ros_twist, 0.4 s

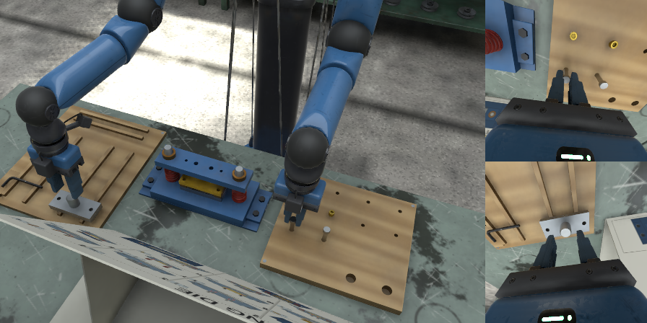R 626 -365 77, 10 -1 -99, 14 99 1, 41. L 568 138 50, 0 -1 -100, 14 99 -1, 14. Base. Camera 1111 138 842, -64 -14 -75, -22 98 1

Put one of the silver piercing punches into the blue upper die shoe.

right_twist: {linear: {x: 0.000, y: 0.000, z: 0.000}, angular: {x: 0.00, y: 0.00, z: 0.00}}
right_gripper: {position: 0.041}
left_twist: {linear: {x: 0.001, y: -0.008, z: 0.073}, angular: {x: 0.00, y: 0.00, z: 0.00}}
left_gripper: {position: 0.000}
cmd_vel: {linear: {x: 0.000, y: 0.000}, angular: {z: 0.000}}
